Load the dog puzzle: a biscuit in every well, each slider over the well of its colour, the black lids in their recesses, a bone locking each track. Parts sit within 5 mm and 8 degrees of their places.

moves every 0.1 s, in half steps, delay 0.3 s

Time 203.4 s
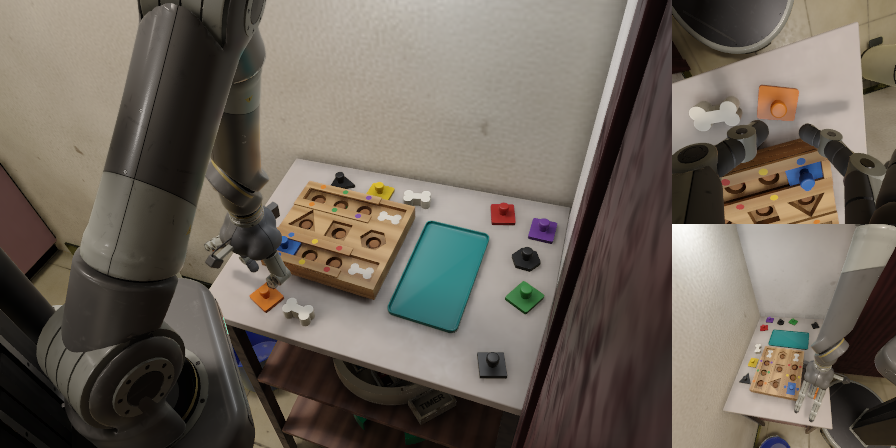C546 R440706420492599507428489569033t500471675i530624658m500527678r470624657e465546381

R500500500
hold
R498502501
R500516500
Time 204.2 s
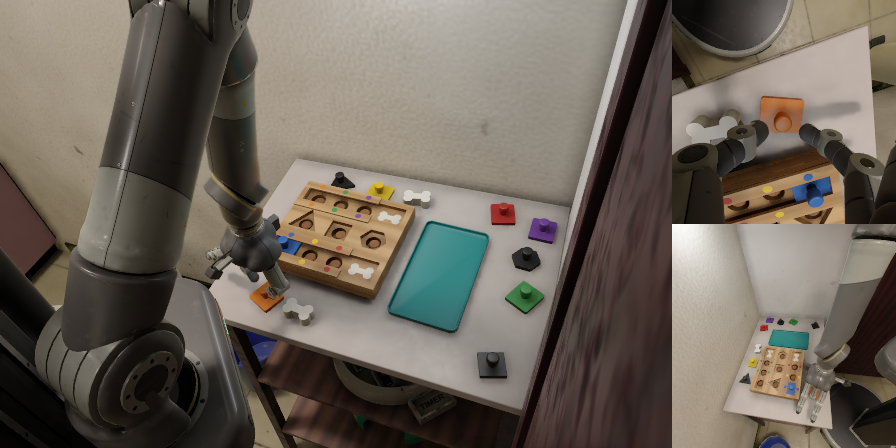C546 R440712419492599507429489569033t500471675i530623658m500527678r470624657e461549387

hold
hold
R500500500
Rt500503500m500496500
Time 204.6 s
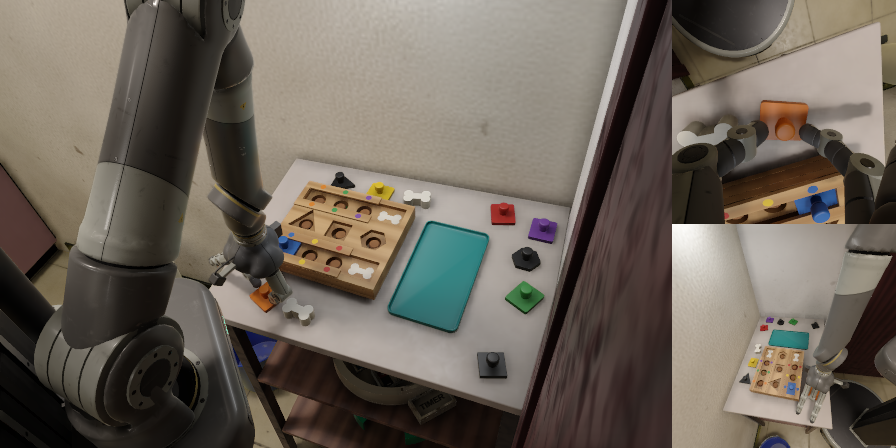C546 R440714419492599507429489569033t500471675i530623658m500527678r470624657e459550390

R500502500t500511500m500489500
Rm500489500
Rt500501500m500499500
Rt500503499i500500499m500494498r500499501
Rt500508497i500496503m500485494r500495504
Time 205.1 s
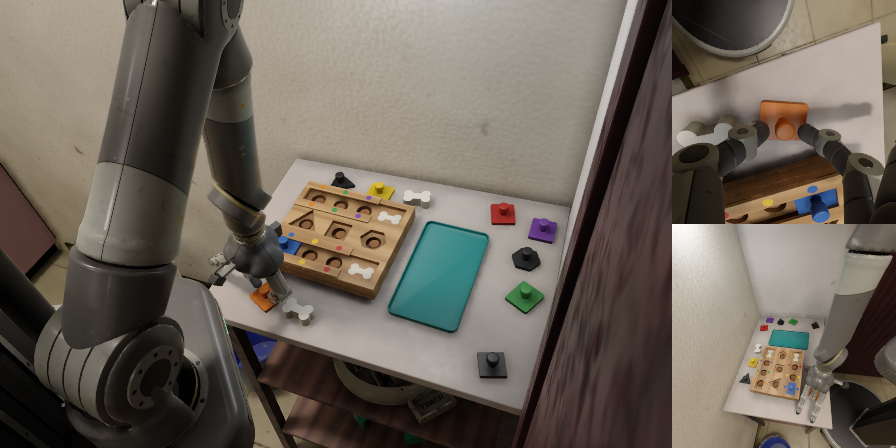C546 R440714419492599507428489569019t500477676i530623658m500520678r470624657e459551390

R500496500t500513495i500493506m500478491r500491507
R501484502t500513495i500493506m500481492r500492507
R505470504500498500500t500514495i500494504m500481492r500492506
R520452512500496500500i500494504r500492506e546480447
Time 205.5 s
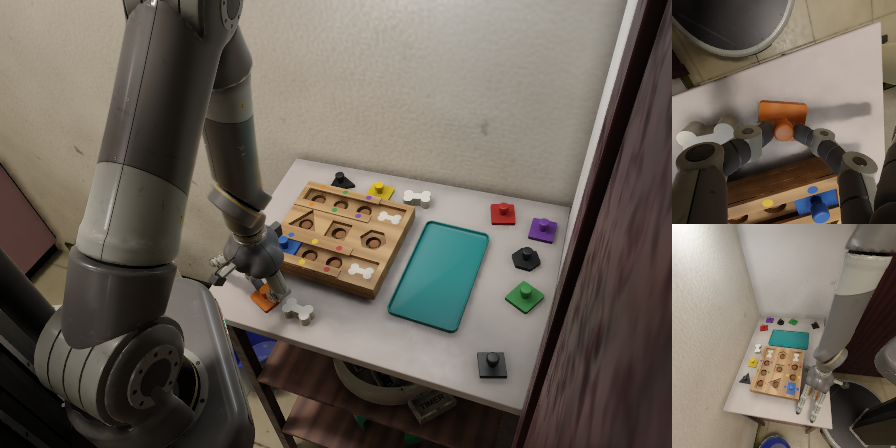C546 R440714419492599507429489569016t500478675i530617664m500517677r470620661e459550390

R534440520500494500500i500495503r500492505e545476437
R555446534500492500500i500493504r500492505e553488442
R573462547498488501500i500493504r500492505e566510455
R586478558498486501500i500493504r500492505e571528471
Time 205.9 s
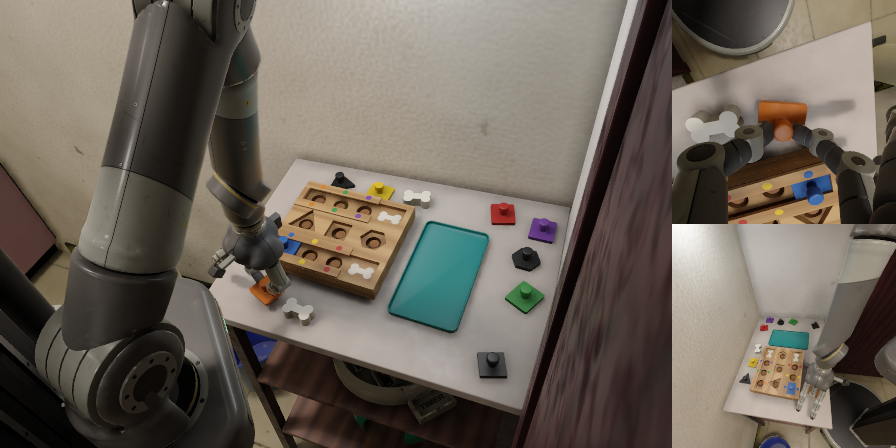C546 R443706422493599507427490568016t500479675i530610669m500517677r470611668e467546379

R593492561500486500500i500494503
R593498561500486500500
R592500559500486500500i500496502r500499500
R592500559499486498500i500496502
